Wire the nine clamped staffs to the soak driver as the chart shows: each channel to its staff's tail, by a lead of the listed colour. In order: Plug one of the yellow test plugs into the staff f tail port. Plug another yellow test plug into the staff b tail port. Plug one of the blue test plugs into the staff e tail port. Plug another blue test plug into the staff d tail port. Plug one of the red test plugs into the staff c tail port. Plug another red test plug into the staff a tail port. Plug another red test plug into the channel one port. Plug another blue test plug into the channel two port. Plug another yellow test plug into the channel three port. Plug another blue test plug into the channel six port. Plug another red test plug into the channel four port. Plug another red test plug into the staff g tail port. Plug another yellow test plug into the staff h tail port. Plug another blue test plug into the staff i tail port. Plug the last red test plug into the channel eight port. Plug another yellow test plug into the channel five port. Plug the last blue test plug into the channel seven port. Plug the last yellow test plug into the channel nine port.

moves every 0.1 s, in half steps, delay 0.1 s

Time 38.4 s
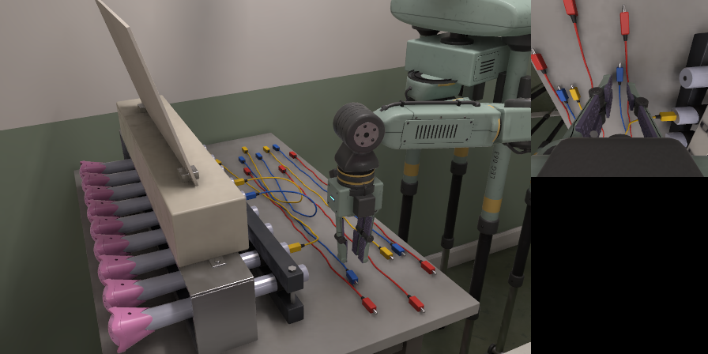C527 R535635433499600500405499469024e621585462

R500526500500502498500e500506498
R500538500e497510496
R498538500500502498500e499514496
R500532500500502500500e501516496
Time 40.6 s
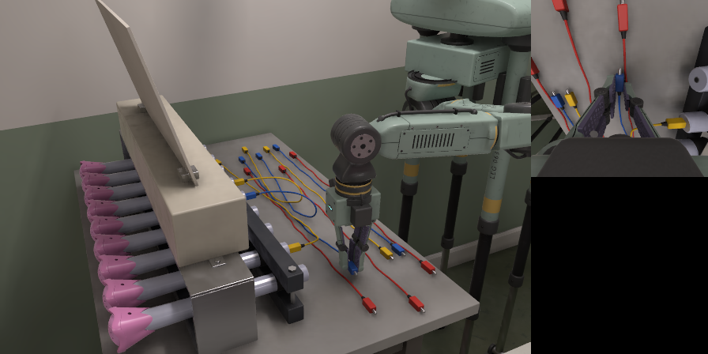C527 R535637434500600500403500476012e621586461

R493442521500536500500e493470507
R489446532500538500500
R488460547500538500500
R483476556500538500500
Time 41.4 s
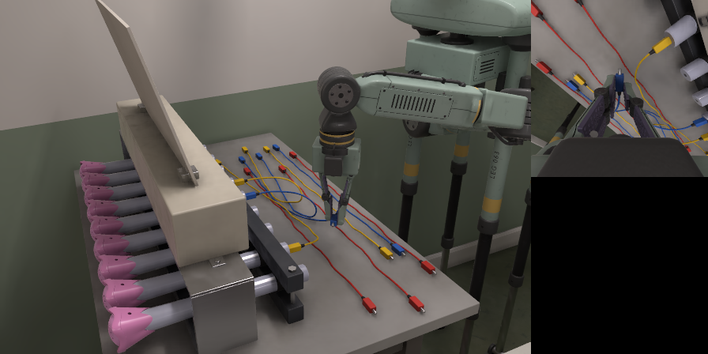C527 R528624454501600499405501532012e616581462

R474498561502538500500e477500496
R470500562502540500500e471502495
R465502559502538500500
R463500555500538500500
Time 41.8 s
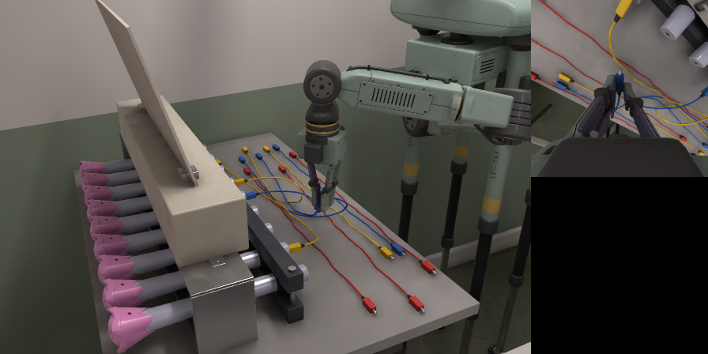C527 R522624467501600500418501557012e610581461

R458502552500538500500
R453506546500538502500
R446512540502538502500e443508497
R446518529502538500500
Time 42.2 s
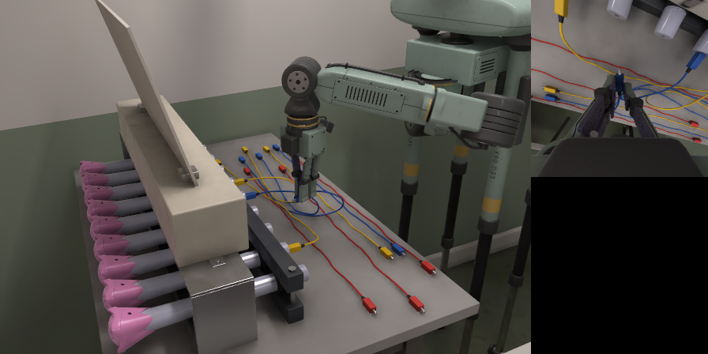C527 R512625477500600500436500577012e599583460

R444528517500538500500
R448536507498536502500
R457534499500526502500
R467528497500514502500
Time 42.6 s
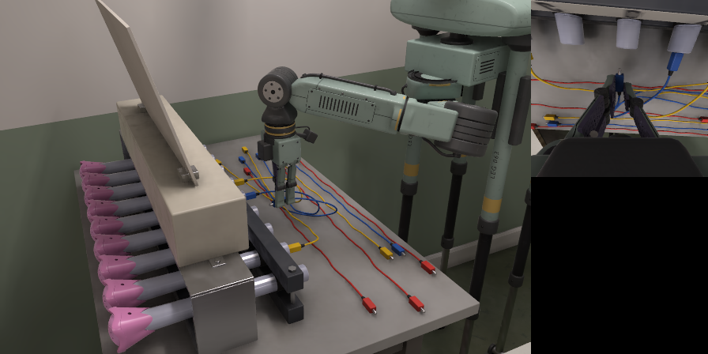C527 R502632479500600500458500591012e588587459

R480516499
hold
R500500500500500500500
hold
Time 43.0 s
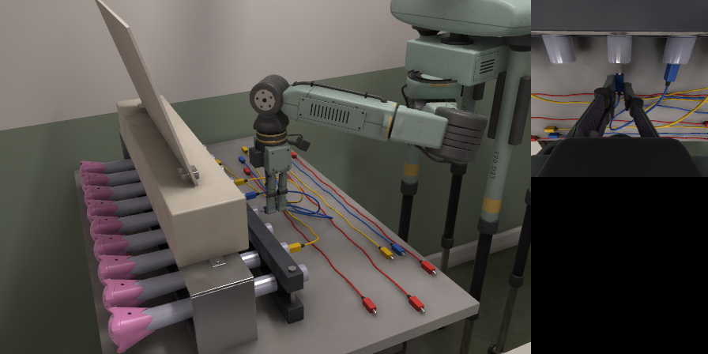C527 R499634479500600500460500592012e586589459

hold
hold
R498500498
R493502497500498500500
R489502496
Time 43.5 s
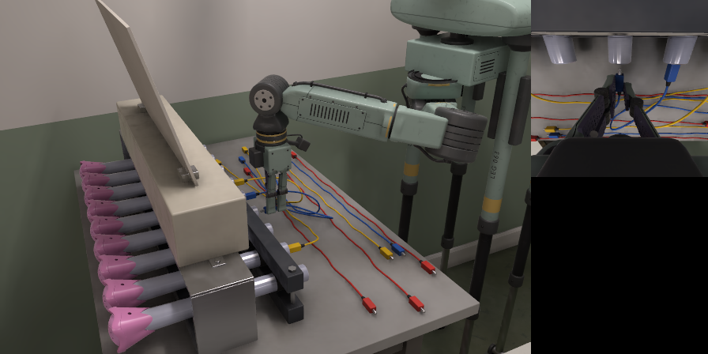C527 R499634479500600500459500591012e586589460

R489500496
R489500494e492492503
R489500494
R489500494
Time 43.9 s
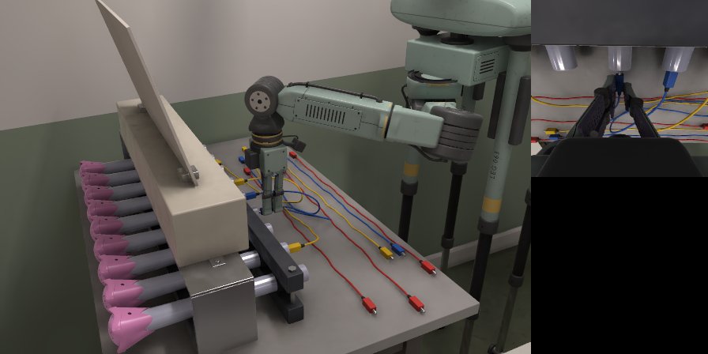C527 R497634478501600500459500591012e584588460

R487500494
R485500492
R483502493
R480502491
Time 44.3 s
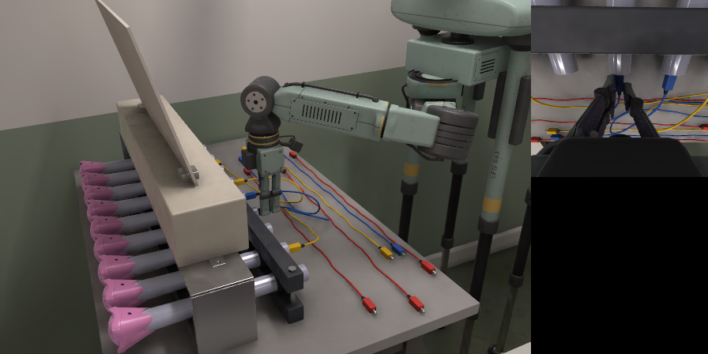C527 R495634477501600500459500591012e582588460

R482502491
R478502489
R498502498498500502500
hold
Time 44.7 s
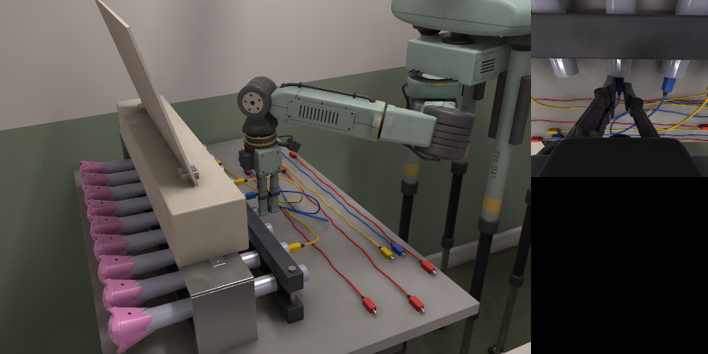C527 R495634477502600501459500591012e581588461

hold
hold
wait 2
R500500500499498504500
hold
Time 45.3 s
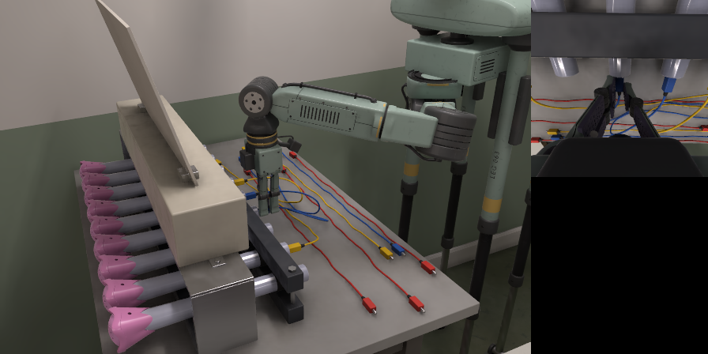C527 R495634477502600500459500591012e582588460

R502500500
hold
hold
R500500500500500500511
hold
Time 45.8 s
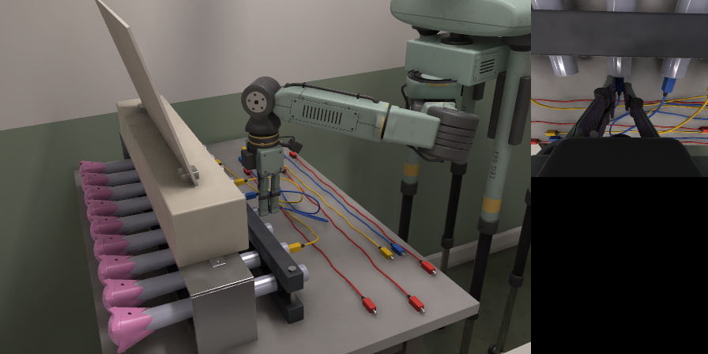C527 R495634477500600500458500591013e583589460

hold
hold
R507488503
R515468508
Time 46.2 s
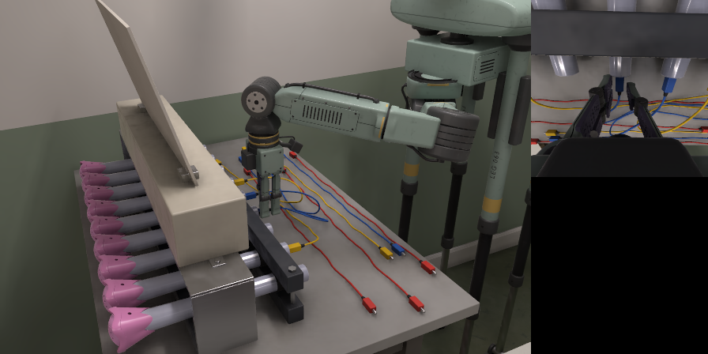C527 R495634477500600500458500591023e583588460

R531456503500494500500
R547456492500480500500
R561468480500470500500e560478498
R566482473500464500500e569480499
